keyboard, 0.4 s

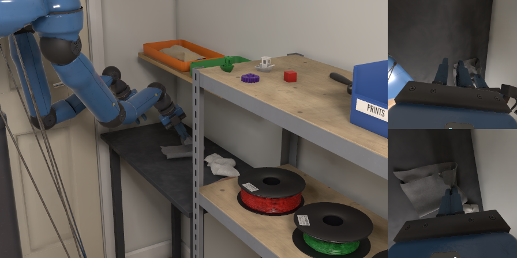R -39 825 2063, 49 86 15, 82 -51 25, 4. L -221 789 2151, 48 87 12, 87 -49 3, 23. Base. Camera 899, 0 36 93, 100 0 0

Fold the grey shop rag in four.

R> a18 f16 s4 k2 e1 j8 x2 L> a3 r1 w7 k6 q6 j1
